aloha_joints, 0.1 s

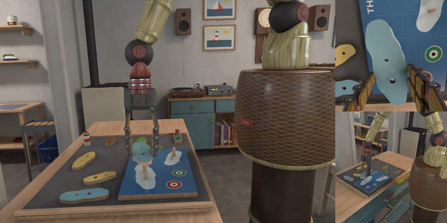R joints 0 30 40 83 17 24 -84, 611 29 113, 5 11 -99, -93 37 -1, 60. Torso joints 410. Base. Camera 788 678 368, -37 -91 -21, -92 38 -3
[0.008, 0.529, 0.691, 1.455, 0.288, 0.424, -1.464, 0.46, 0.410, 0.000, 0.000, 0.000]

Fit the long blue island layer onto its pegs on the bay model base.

[-0.004, 0.534, 0.696, 1.450, 0.311, 0.429, -1.481, 0.37, 0.410, 0.000, 0.000, 0.000]
